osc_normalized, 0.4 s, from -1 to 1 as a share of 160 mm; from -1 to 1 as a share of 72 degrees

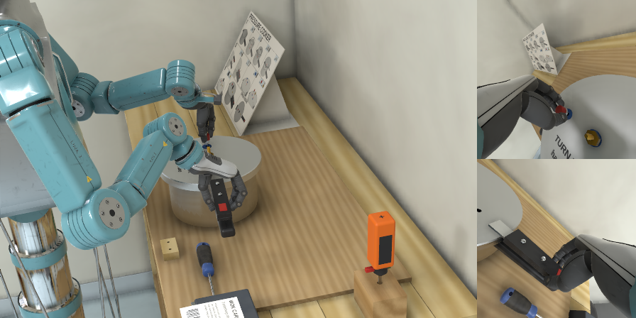R 401 -159 157, 0 0 -100, 98 -18 0, 27, tips 15 24 124, 21 66 125, 4 66 125. L 456 143 180, 0 1 -100, -51 -86 0, 12, tips 15 -33 124, 24 -60 125, 6 -59 125. Base. Camera 34 -1503 994, 26 85 -46, 94 -33 -7

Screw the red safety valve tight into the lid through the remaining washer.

[0.000, 0.000, 0.000, 0.000, 0.000, 0.000, 0.75, 0.000, 0.000, 0.000, 0.000, 0.000, 0.000, 0.000, 0.000, 0.000, 0.001, -0.002, -0.041, 0.000, 0.000, 0.000, 1.00, 0.000, 0.000, 0.000, 0.000, 0.000, 0.000, 0.000, 0.000, 0.000, 0.000, 0.000, 0.000]
